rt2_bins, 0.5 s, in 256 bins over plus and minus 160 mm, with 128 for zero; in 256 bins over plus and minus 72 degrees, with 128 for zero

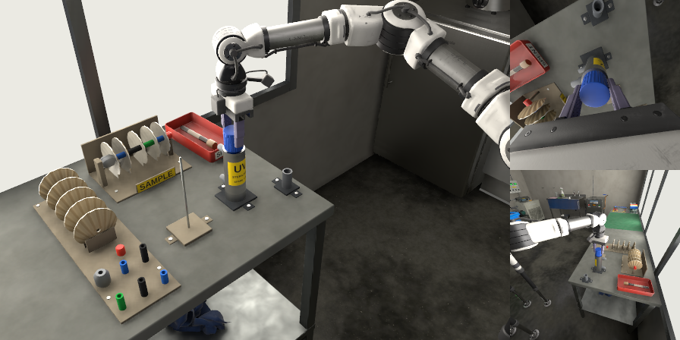R 835 134 967, 0 1 -100, -91 40 0, 45. Base. Camera 258 874 1572, 46 -66 -60, -82 -57 -1

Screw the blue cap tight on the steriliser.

0 128 128 128 128 127 125 126 128 128 128
